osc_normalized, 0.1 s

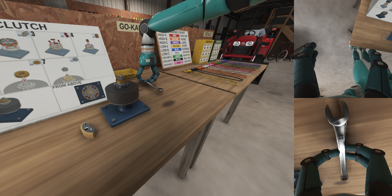R 512 -424 21, -1 0 -100, -26 -96 1, 11, tips 0 -16 130, 12 12 131, -12 12 131. L 445 356 426, 0 0 -100, 0 -100 0, 126, tips 0 75 145, 12 -74 147, -12 -74 147. Base. Head -46 30. Camera 171 -65 210, 60 -62 -50, -72 -70 0

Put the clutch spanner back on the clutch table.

[0.001, -0.001, -0.035, 0.000, 0.000, 0.000, 1.00, 0.000, 0.000, 0.000, 0.000, 0.000, 0.000, 0.000, 0.000, 0.000, 0.000, 0.000, 0.000, 0.000, 0.000, 0.000, -1.00, 0.000, 0.000, 0.000, 0.000, 0.000, 0.000, 0.000, 0.000, 0.000, 0.000, 0.000, 0.000, 0.000, 0.000]
